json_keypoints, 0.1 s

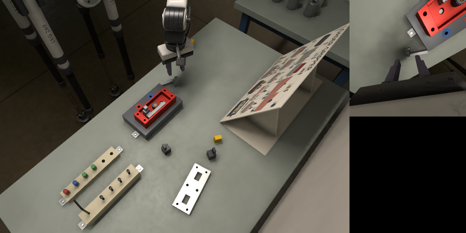R 595 65 94, 0 0 -100, -41 -91 0, 40. Base. Camera 1019 -389 823, -35 36 -87, 74 67 -2
{"arm": {"points": [595.2, 64.4, 213.8, 607.2, 91.9, 93.8, 582.5, 37.2, 93.8]}, "base": [0.0, 0.0, 0.000]}

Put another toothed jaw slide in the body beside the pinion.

{"arm": {"points": [595.4, 63.4, 199.8, 607.3, 91.0, 79.8, 582.7, 36.2, 79.8]}}
